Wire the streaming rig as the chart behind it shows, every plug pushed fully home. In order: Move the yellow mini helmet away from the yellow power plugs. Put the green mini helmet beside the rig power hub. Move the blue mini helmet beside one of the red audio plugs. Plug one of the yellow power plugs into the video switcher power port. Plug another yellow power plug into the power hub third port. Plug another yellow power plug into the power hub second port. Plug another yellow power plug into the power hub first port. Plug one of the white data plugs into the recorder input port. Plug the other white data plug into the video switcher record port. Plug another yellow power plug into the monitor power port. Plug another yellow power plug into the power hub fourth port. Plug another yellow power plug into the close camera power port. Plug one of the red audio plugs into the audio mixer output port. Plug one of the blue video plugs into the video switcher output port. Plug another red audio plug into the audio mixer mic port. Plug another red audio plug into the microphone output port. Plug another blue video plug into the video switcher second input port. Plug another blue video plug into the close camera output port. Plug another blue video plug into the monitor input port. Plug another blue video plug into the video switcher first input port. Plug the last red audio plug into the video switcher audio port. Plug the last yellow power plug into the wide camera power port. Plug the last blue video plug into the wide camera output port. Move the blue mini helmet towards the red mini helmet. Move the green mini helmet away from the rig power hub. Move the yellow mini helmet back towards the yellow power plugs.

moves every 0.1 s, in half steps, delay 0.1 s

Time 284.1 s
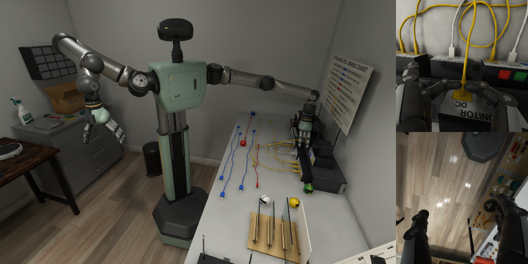C528 R398600426500600500599500510126t500425645i523574647m500574647r477574647e353509482 L672667526495599487533513593003t500513627i523415642m500493629r477422645e610574558

L516498491e495502449
L514498492499500498500e494504450
L514496492e495502466
Le499498488
L505500496
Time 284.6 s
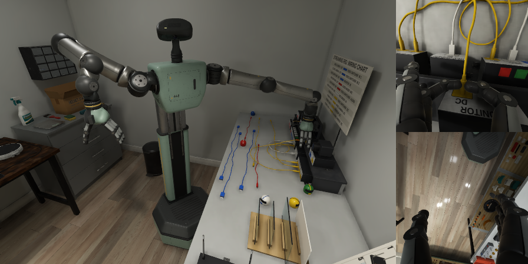C528 R397600426500600500599500510126t500425645i523574647m500574647r477574647e353509482 L674667525496599488533513593003t500513627i523415642m500493630r477422645e609575548

L502498499
hold
hold
hold
L500496497t500485490i500499499m500525480
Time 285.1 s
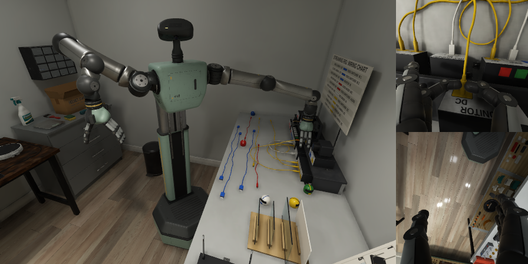C528 R398600426500600500599500510126t500425645i523574647m500574647r477574647e353509482 L674667525496599487533513593003t500513627i523415642m500493630r477422645e610574555

Lt500495497i500499500m500510495
L500498500500500500500t500500499m500501500e503494500
Lt500501500m500499500e502494499
L500498500i500501501
L496494501t500501500m500500499
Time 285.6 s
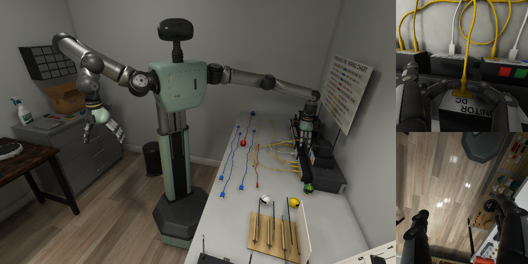C528 R398600426500600500599500510126t500425645i523574647m500574647r477574647e353509482 L674667525496599487533513593006t500515627i523414642m500491631r477422645e610573557

L488472504t500503500m500498500
L476450508t500507500i500495497m500492500r500492496
L459444515500502500500t500509500m500489500r500486492
L442452519499504498500t500506501i500489492m500491500r500484491
L430460516496504498500t500502501i500492494r500487491
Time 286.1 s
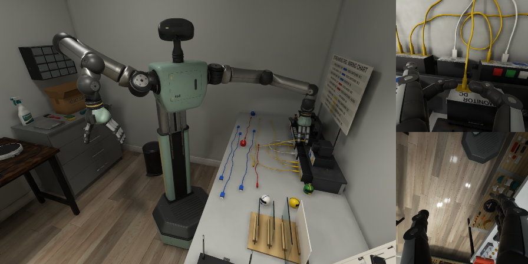C528 R399600426500600500599500510126t500425645i523574647m500574647r477574647e353509483 L668657527497599487534513593020t500522628i523411640m500484630r477413641e610568571

L414468500493506497500t500499501i500493495r500488491
L400476484494510499500r500495496
L396486469498516501500i500491492r500492493
L399494459501524502500r500496496
L406498455502538503500r500497497
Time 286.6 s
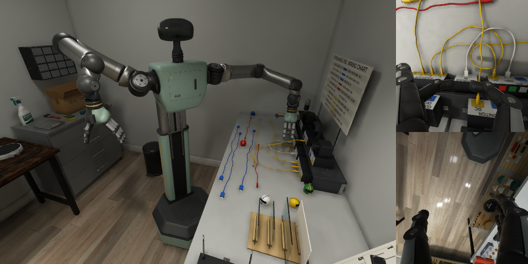C528 R398600426500600500599500510126t500425645i523574647m500574647r477574647e353509482 L642651523498599485544515589024t500522629i523403634m500480630r477400631e604561593

L412500457501548502500i500496496r500497497
L418500461502556499500
L427500467502558499500
L433498469502554499500i500493494
L448498476500540497500
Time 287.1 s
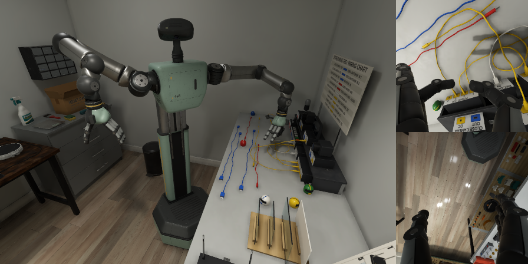C528 R398600426500600500599500510126t500425645i523574647m500574647r477574647e353509482 L620651513493599489580512558024t500522629i523402633m500480630r477400631e605563590

L471498487500522500500i500496496
hold
hold
Li500496497
Li500496496
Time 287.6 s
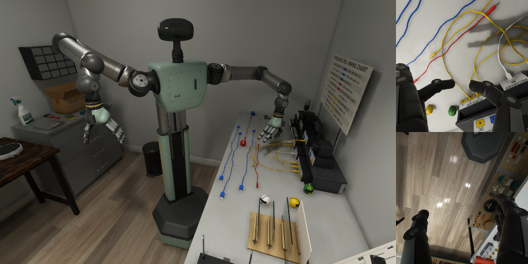C528 R398600426500600500599500510126t500425645i523574647m500574647r477574647e353509482 L615651510492599491588512546024t500522629i523401633m500480630r477400631e606564587

hold
Li500496497 B505495500
Li500498498 B514484500
Li500496497 B523473500
Li500499499 B528468500
B526470500
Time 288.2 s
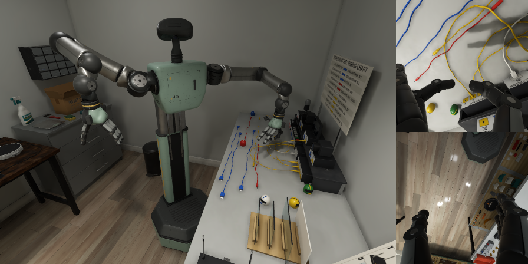C528 R396599420500600499599500510126t500425645i523574647m500574647r477574647e350509474 L613651504491599490588513546024t500522629i523398630m500480630r477400631e604564579

B519478500
Li500498498
hold
hold
hold
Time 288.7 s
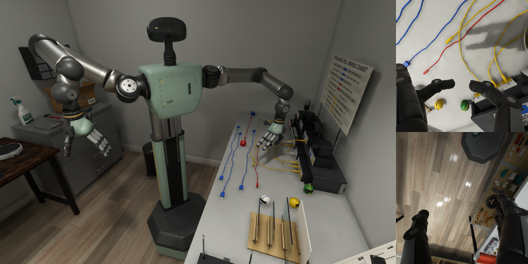C528 R391600405500600501599500510126t500425645i523574647m500574647r477574647e346509464 L608651490492599491588511546024t500522629i523399631m500480630r477399631e600563568

L497500490
hold
hold
hold
hold
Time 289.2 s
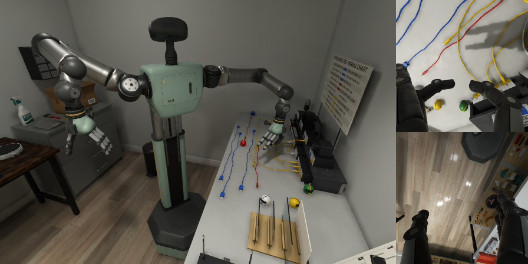C528 R392600405500600501599500510126t500425645i523574647m500574647r477574647e346509463 L608651490491599491588512546024t500522629i523399631m500480630r477399631e600564568

hold
L478506496502518499500
L455516488503536498500
L444526491505546496500
L442536502505550496500
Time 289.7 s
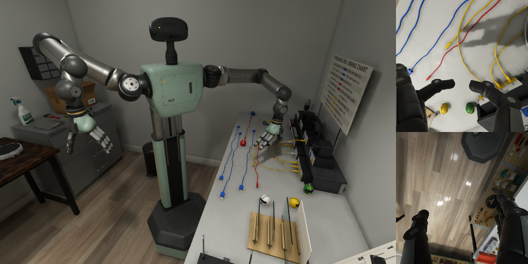C528 R392600407500600500599500510126t500425645i523574647m500574647r477574647e346509463 L604653490491599493593511534024t500522629i523399631m500480630r477399631e601565566

L448546517505552496500
L454554526503554498500
L461560528502556496500
L468564528500552497500
L475566520500536500500
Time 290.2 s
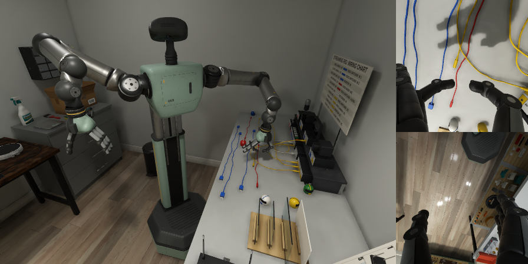C528 R392600407500600500599500510126t500425645i523574647m500574647r477574647e346509463 L590666494494600501599506485024t500522629i523399631m500480630r477399631e601570562

L479564512500520500500
L485554506
L491538501
L496520501499500498500
L498506501
